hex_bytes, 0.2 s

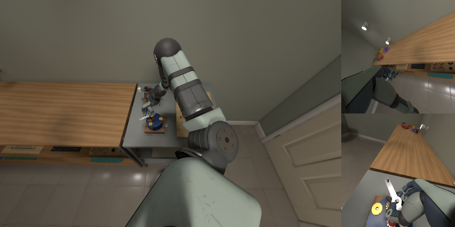R -144 618 404, 3 86 -51, -90 25 37, 9, tips 16 22 91, 15 51 89, 5 37 56, -8 35 50. L -533 312 -29, 0 100 0, 81 0 -59, 81, tips 13 10 103, 18 -89 104, 3 -89 105, -11 -90 102. Base. Head -54 55. Camera 734, 0 82 57, 100 0 0

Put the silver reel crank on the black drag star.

800800800800800800DA27F97E97FD800800800800800800800800800800800800800800800000800800800800800800800800800800800800800800800800800
